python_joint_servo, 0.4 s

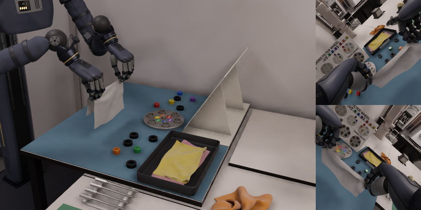R joints 37 29 -43 104 34 -74 27, 560 -100 185, -1 7 -100, 93 37 2, 0, tips 15 42 123, 21 56 125, 4 56 124, -12 51 121, -27 54 109. L joints 25 12 -34 112 3 -94 38, 527 84 186, 2 -2 -100, -100 -3 -2, 0, tips 15 -42 122, 21 -55 125, 4 -53 124, -12 -50 122, -28 -53 109. Torso joints 770. Base. Camera 1391 -921 670, -51 75 -41, 82 57 2
right.servo_j([0.645, 0.508, -0.743, 1.820, 0.596, -1.298, 0.468])
right.gripper.move(0.000)
right.move_thumb(0.015, 0.042, 0.123)
right.move_index(0.021, 0.056, 0.125)
right.move_middle(0.004, 0.056, 0.124)
right.move_ring(-0.012, 0.051, 0.121)
right.move_little(-0.027, 0.054, 0.109)
left.servo_j([0.440, 0.213, -0.600, 1.950, 0.045, -1.647, 0.667])
left.gripper.move(0.000)
left.move_thumb(0.015, -0.042, 0.122)
left.move_index(0.021, -0.055, 0.125)
left.move_middle(0.004, -0.053, 0.124)
left.move_ring(-0.012, -0.050, 0.122)
left.move_little(-0.028, -0.053, 0.109)
torso.move(0.770)
base.move(0.000, 0.000, 0.000)

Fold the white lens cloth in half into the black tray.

right.servo_j([0.662, 0.533, -0.724, 1.776, 0.653, -1.267, 0.406])
right.move_thumb(0.016, 0.048, 0.120)
right.move_index(0.020, 0.051, 0.123)
right.move_middle(0.004, 0.055, 0.124)
left.servo_j([0.505, 0.213, -0.671, 1.895, 0.060, -1.636, 0.752])
left.move_thumb(0.016, -0.048, 0.120)
left.move_index(0.021, -0.051, 0.123)
